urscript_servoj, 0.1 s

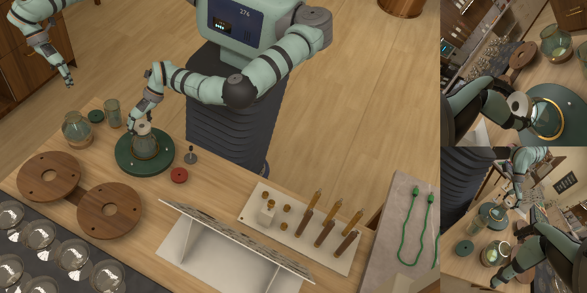R joints 25 72 -12 83 141 -102 -42, 430 -427 235, 1 0 -100, 21 98 1, 81, tips 13 -10 103, 18 89 104, 3 90 105. L joints 87 7 -94 91 69 -89 128, 400 -138 148, -1 1 -100, -98 22 1, 49, tips 13 -7 105, 18 -68 105, 4 -68 105. Torso joints 309. Base. Camera 1005 438 1115, -56 -26 -79, -51 85 8
servoj([0.4291, 1.2628, -0.2172, 1.4507, 2.4543, -1.7789, -0.7269]) # right
rq_move(0) # right
set_thumb([0.013, -0.010, 0.103]) # right
set_index([0.018, 0.089, 0.104]) # right
set_middle([0.003, 0.090, 0.105]) # right
servoj([1.5265, 0.1281, -1.6410, 1.5798, 1.1967, -1.5485, 2.2270]) # left
rq_move(101) # left
set_thumb([0.013, -0.007, 0.105]) # left
set_index([0.018, -0.068, 0.105]) # left
set_middle([0.004, -0.068, 0.105]) # left
set_torso([0.309])
set_base([0.000, 0.000, 0.0000])

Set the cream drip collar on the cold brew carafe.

servoj([0.4289, 1.2631, -0.2171, 1.4517, 2.4543, -1.7786, -0.7264]) # right
servoj([1.5170, 0.1236, -1.6475, 1.5721, 1.1853, -1.5419, 2.2259]) # left
rq_move(149) # left
set_thumb([0.014, -0.024, 0.103]) # left
set_index([0.018, -0.059, 0.104]) # left
set_middle([0.004, -0.061, 0.103]) # left
set_base([0.000, 0.000, 0.0001])
